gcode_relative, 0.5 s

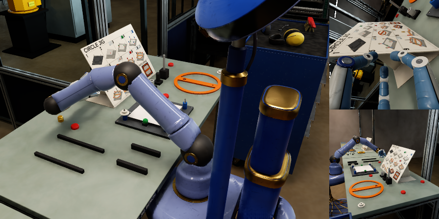R 611 -174 134, 5 -99 -10, 2 10 -99, 28, tips 0 -22 147, 19 11 147, -19 11 147. Base. Camera -188 770 747, 37 -76 -53, -90 -44 0

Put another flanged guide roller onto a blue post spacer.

G91 G1 X0.4 Y-23.1 Z-2.9 A0.0 B0.0 C0.0 S27.9
